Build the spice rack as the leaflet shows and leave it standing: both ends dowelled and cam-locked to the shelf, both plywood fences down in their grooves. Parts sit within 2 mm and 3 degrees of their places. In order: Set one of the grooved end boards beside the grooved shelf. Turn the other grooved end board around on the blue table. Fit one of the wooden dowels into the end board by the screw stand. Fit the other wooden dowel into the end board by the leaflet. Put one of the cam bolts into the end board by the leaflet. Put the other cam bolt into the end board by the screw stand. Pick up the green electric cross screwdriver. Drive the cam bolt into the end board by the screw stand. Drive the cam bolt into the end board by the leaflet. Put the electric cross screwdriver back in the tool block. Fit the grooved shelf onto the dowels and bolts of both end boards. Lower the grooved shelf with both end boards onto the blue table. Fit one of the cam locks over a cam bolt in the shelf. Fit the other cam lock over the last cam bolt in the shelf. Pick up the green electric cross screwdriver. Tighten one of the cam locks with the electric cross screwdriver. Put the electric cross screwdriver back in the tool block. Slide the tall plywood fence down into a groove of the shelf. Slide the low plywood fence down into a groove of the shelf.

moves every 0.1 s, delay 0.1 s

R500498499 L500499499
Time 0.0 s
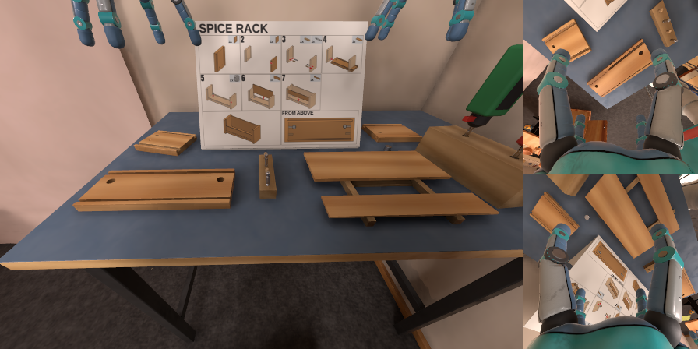C538 R563497343500600501401500489126t500427623i572500623m500572623r428500623e612471297 L459500331500600499599500511126t500573623i573500623m500427623r427500623e403455287 E493538

E490499
E465498
R500499499 E432496
E405494
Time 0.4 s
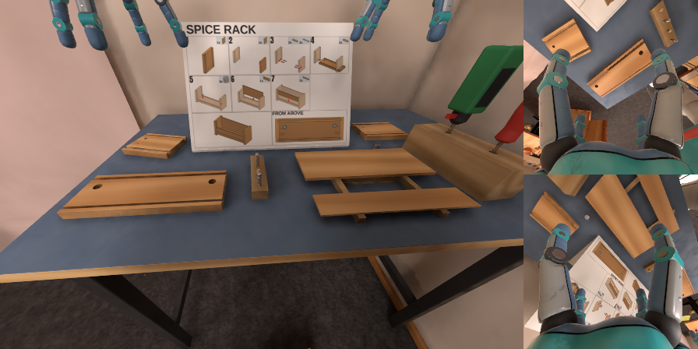C537 R554497348500600501402500481126t500427623i572500623m500572623r428500623e606471305 L451500327500600499598500519126t500573623i573500623m500427623r427500623e399456278 E488538

E393493
E401494
E428496
hold
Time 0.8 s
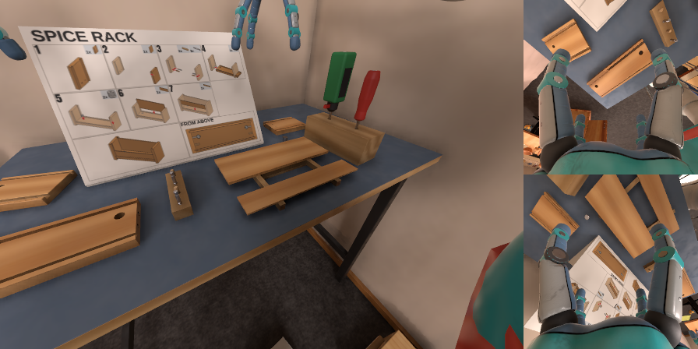C536 R499497359500600501419500441126t500427623i572500623m500572623r428500623e565471343 L415501297500600499581500559126t500573623i573500623m500427623r427500623e388456231 E463536

hold
hold
hold
hold
hold
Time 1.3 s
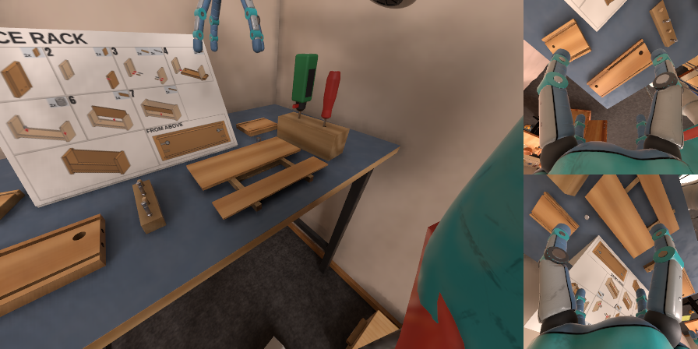C535 R487497358500600501425500434126t500427623i572500623m500572623r428500623e554471348 L409501289500600499575500566126t500573623i573500623m500427623r427500623e388456220 E458536

hold
E499508
E496532
E492565
E489592
E488603
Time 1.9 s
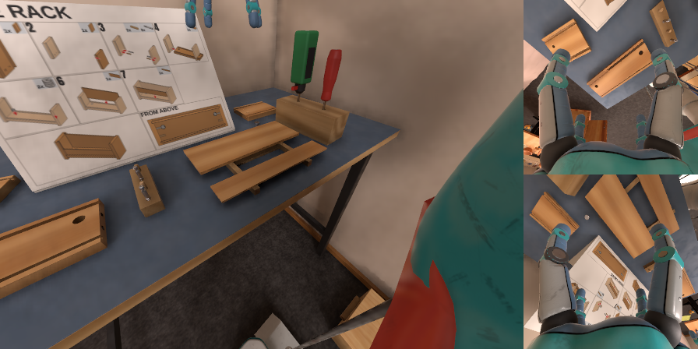C542 R485495359500600501426500433126t500427623i572500623m500572623r428500623e552469350 L408499289500600499574500567126t500573623i573500623m500427623r427500623e388454220 E457543

E489592
E492563
hold
hold
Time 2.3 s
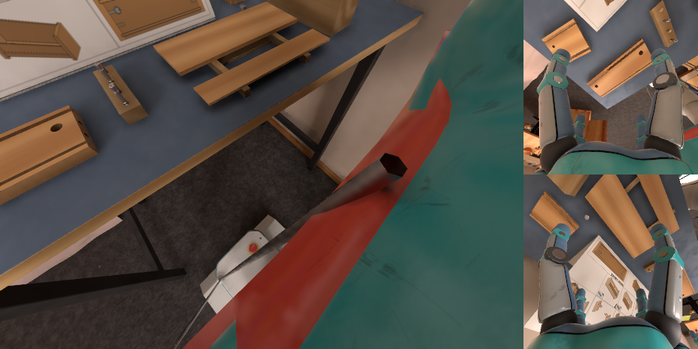C565 R480489364500600501429500430126t500427623i572500623m500572623r428500623e547463358 L406492291500600499571500570126t500573623i573500623m500427623r427500623e389448221 E454566

hold
hold
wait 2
E501499
E514494
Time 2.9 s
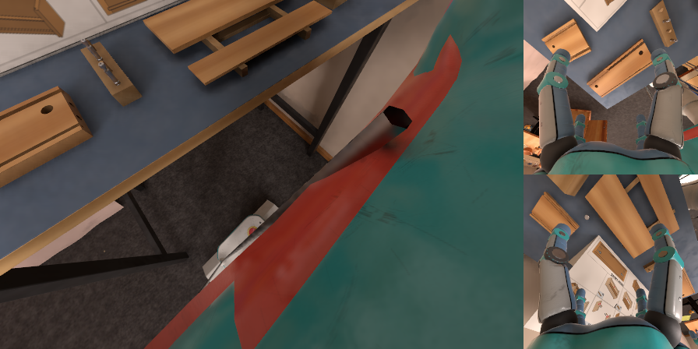C568 R479488365500600501429500429126t500427623i572500623m500572623r428500623e546462359 L405492291500600499571500571126t500573623i573500623m500427623r427500623e389447221 E454568

E541484
E574471
E602460
E616455
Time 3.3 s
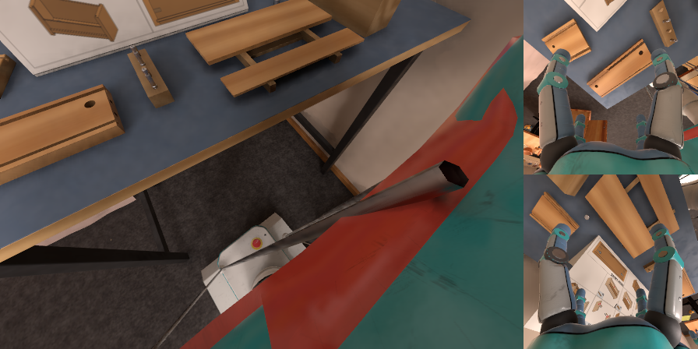C563 R504489365500600501417500445126t500427623i572500623m500572623r428500623e569463347 L418493307500600499583500555126t500573623i573500623m500427623r427500623e388448242 E466564

E612456
E590465
E555478
L500498499
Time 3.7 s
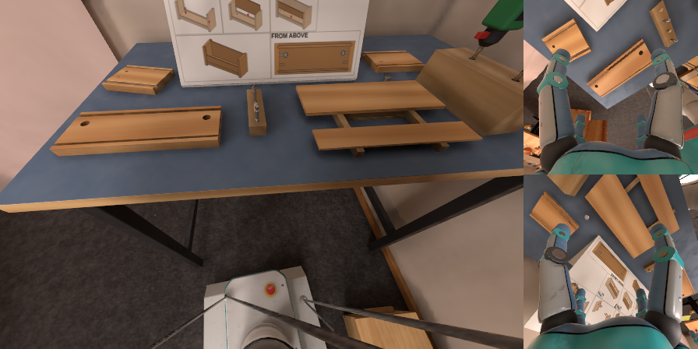C553 R561492348500600501401500487126t500427623i572500623m500572623r428500623e611466302 L457495334500600499599500513126t500573623i573500623m500427623r427500623e402451288 E492553

hold
hold
hold
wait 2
L475498496
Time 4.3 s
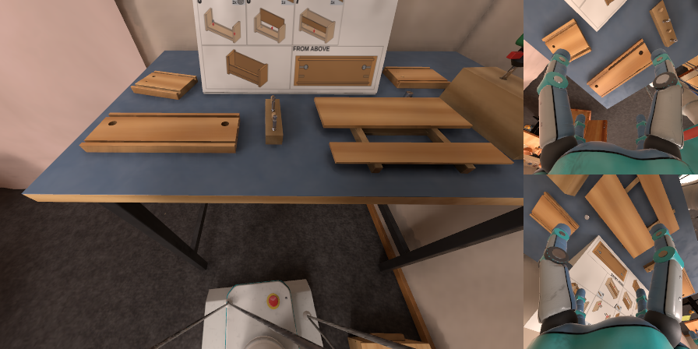C551 R567492344500600501400500492126t500427623i572500623m500572623r428500623e614466296 L463495335500600499600500507126t500573623i573500623m500427623r427500623e405451293 E495552

L450498493
L440498492
L446498493
L469498496
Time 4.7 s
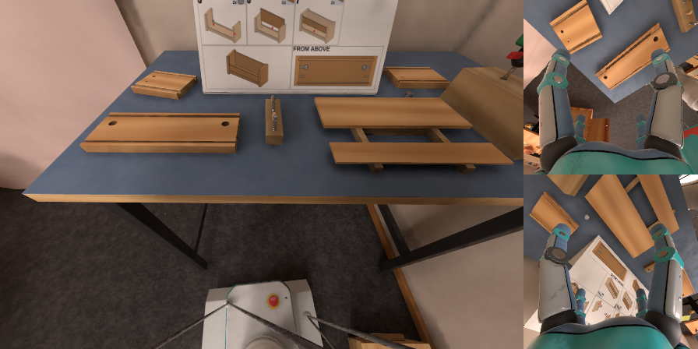C551 R567492344500600501400500492126t500427623i572500623m500572623r428500623e615466296 L445495334500600499600500507126t500573623i573500623m500427623r427500623e392451287 E495552

L490499498
L499499499
hold
hold
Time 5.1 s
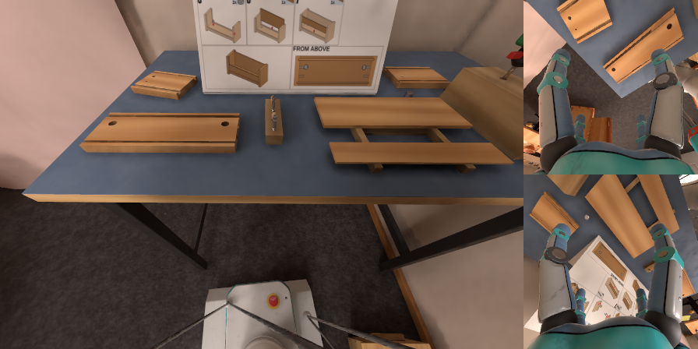C551 R567492344500600501400500492126t500427623i572500623m500572623r428500623e614466296 L437495333500600499600500507126t500573623i573500623m500427623r427500623e386452283 E495552

hold
L501498499
L501497498
hold
hold
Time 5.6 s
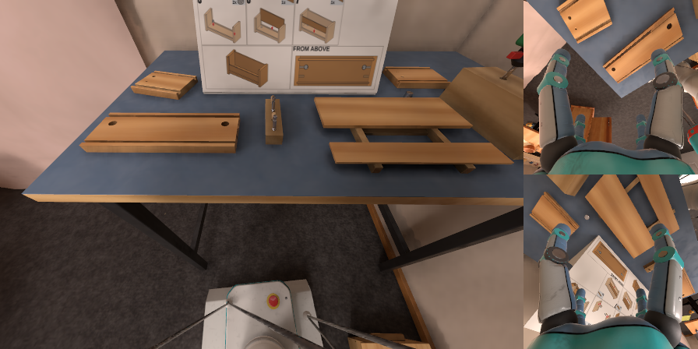C551 R567492344500600501400500492126t500427623i572500623m500572623r428500623e614466296 L437495333500600499600500507126t500573623i573500623m500427623r427500623e386451283 E495552

hold
R500497499 L500497499
R500491499e499495500 L500491499e500495500
R500483499e499489500 L500483499e500488500
R500477498e498484500 L500477499e501484500
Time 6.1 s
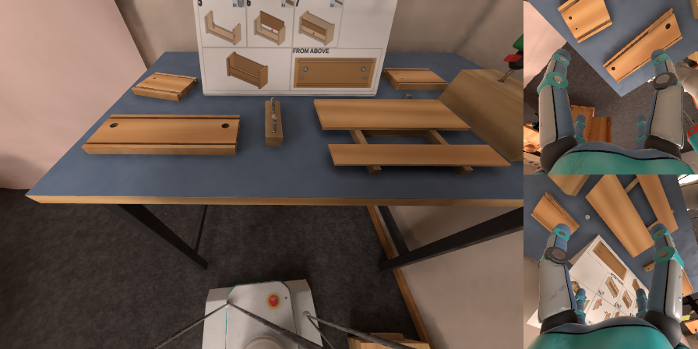C551 R567492344500600501400500492126t500427623i572500623m500572623r428500623e614467296 L437494333500600499600500507126t500573623i573500623m500427623r427500623e386453283 E495552

R500474498e498482500 L500474499e502482501
R500475499e498481500 L500475499e501480500
R500477499e498481500 L500477499e501480500
R500477499e499480500 L500477499e501480500
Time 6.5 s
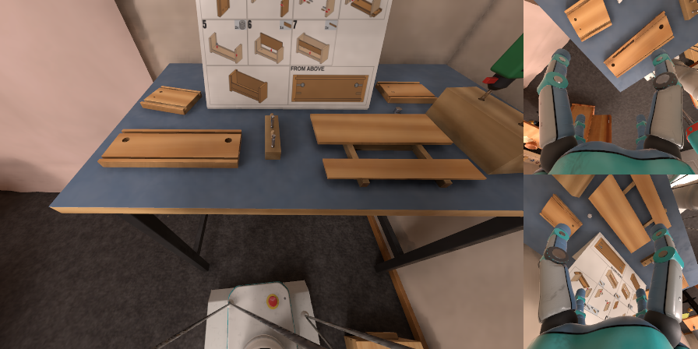C551 R567491344500600501400500492126t500427623i572500623m500572623r428500623e613469296 L437493333500600499600500507126t500573623i573500623m500427623r427500623e387453283 E495552

R500480499e499482500 L500480499e501483500
R500482499e499485500 L500482499e500485500
R500481500e499484499 L500482499e500484500
R500479499e500480499 L500479499e500481500
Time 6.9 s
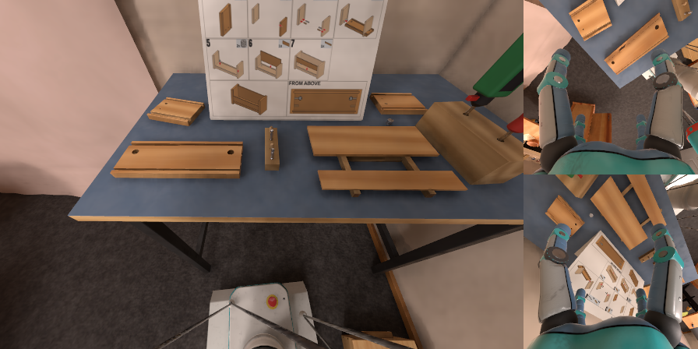C551 R567491344500600501400500492126t500427623i572500623m500572623r428500623e613469296 L437493333500600499600500507126t500573623i573500623m500427623r427500623e387454283 E495552

R500480499e501480499 L500480499e500481500
R500486499e501485499 L500486499e500486500
Re501494499 Le499494500
L500498499
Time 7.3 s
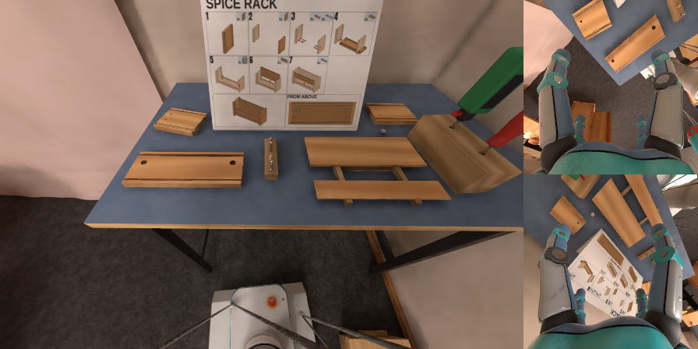C551 R567492344500600501400500493126t500427623i572500623m500572623r428500623e613469296 L437495333500600499600500507126t500573623i573500623m500427623r427500623e387455283 E495552

hold
hold
hold
B501500500
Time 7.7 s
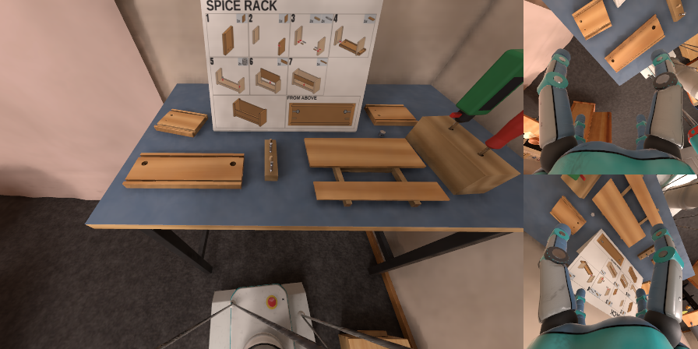C551 R567493344500600501400500492126t500427623i572500623m500572623r428500623e613469296 L437495333500600499600500507126t500573623i573500623m500427623r427500623e387455283 E495552

B510500501
B525500502
B537500503
R500501505 B542500505
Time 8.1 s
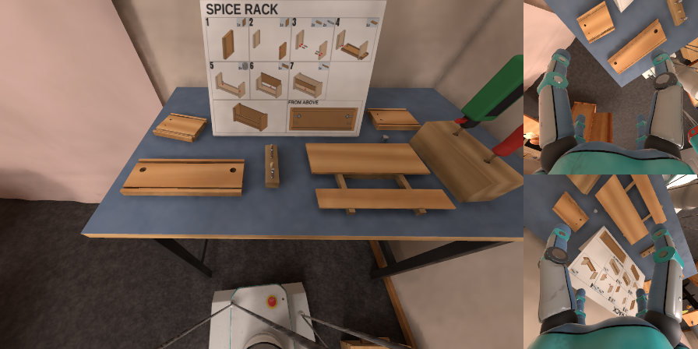C551 R567492344500600501400500492126t500427623i572500623m500572623r428500623e613469294 L437495333500600500600500507126t500573623i573500623m500427623r427500623e387455282 E495552

B539500506
B528501504
B513501500
hold
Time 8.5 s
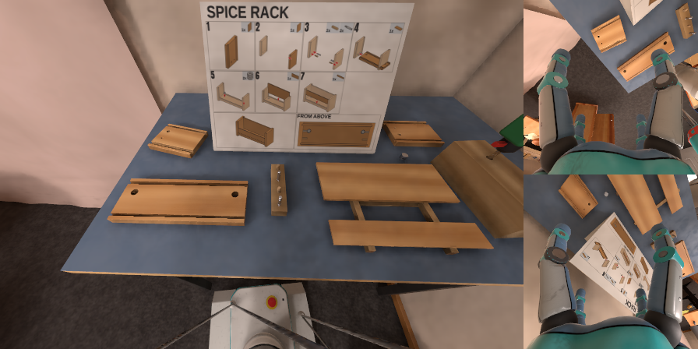C552 R567493344500600500400500492126t500427623i572500623m500572623r428500623e613469294 L437496333500600499600500507126t500573623i573500623m500427623r427500623e387455281 E495552

hold
hold
hold
hold
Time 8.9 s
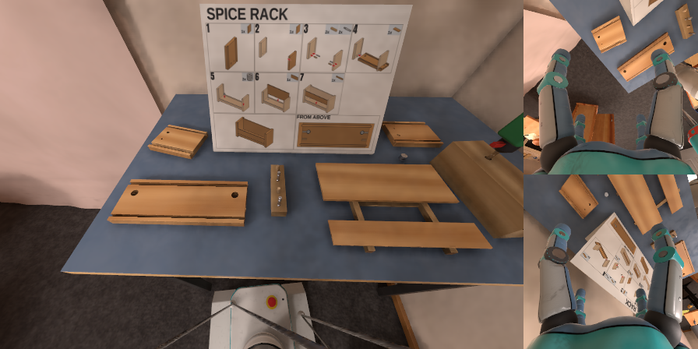C551 R567493344500600500400500492126t500427623i572500623m500572623r428500623e613469295 L437495333500600499600500507126t500573623i573500623m500427623r427500623e387455282 E495552

hold
hold
hold
hold
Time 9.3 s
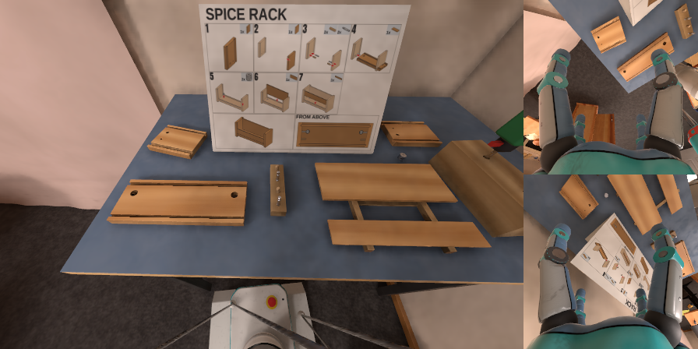C551 R567492344500600501400500492126t500427623i572500623m500572623r428500623e613469296 L437495333500600499600500507126t500573623i573500623m500427623r427500623e387455283 E495552

B500500500
Re505488498
Re508479496
Re509476495
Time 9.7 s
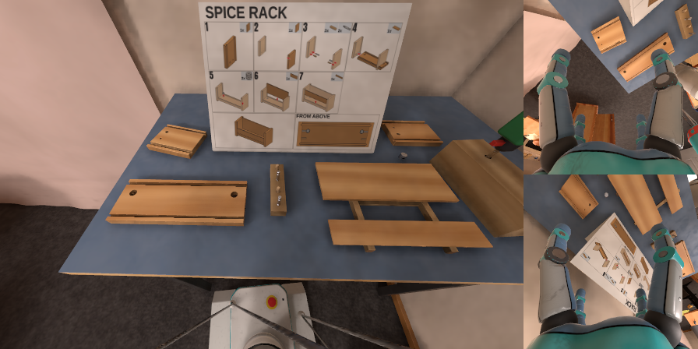C551 R567492344500600501400500492126t500427623i572500623m500572623r428500623e613466295 L437495333500600499600500507126t500573623i573500623m500427623r427500623e387454283 E495552

Re507474495 Le500500500
Re505475495
Re504477495
Re502476495
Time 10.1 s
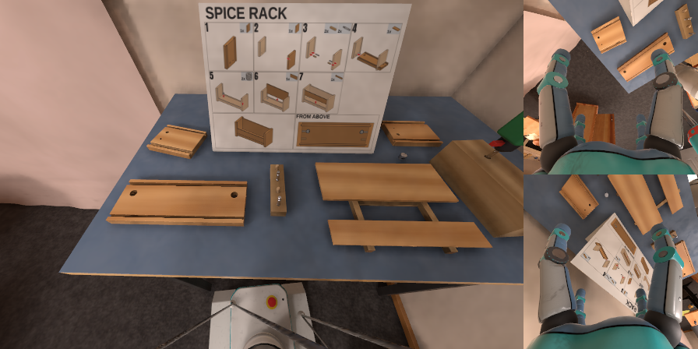C551 R567492344500600501400500492126t500427623i572500623m500572623r428500623e616456293 L437495333500600499600500507126t500573623i573500623m500427623r427500623e387455283 E495552

Re501476495
Re500477495
Re499478495
Re498482496
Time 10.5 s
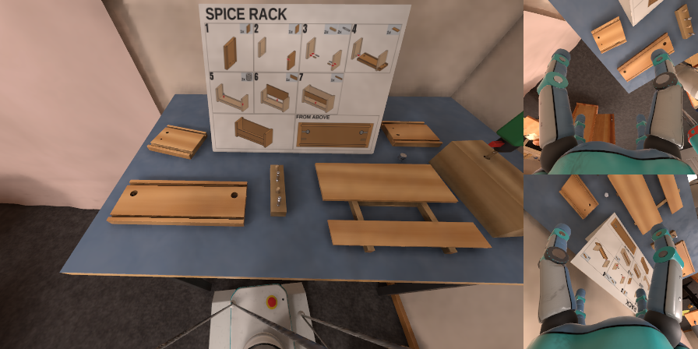C551 R567493344500600501400500492126t500427623i572500623m500572623r428500623e617446291 L437495333500600499600500507126t500573623i573500623m500427623r427500623e387455283 E495552

hold
hold
hold
hold
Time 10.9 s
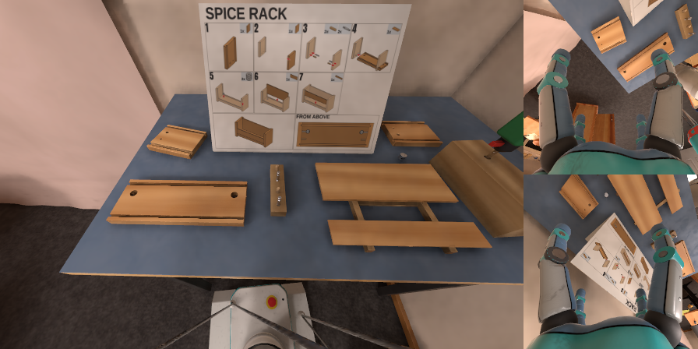C551 R567492344500600501400500492126t500427623i572500623m500572623r428500623e616441290 L437495333500600499600500507126t500573623i573500623m500427623r427500623e387455283 E495552

Ri505500498r495500498
Ri512500494r488500494
Ri517500491r483500491
Ri513500493r487500493
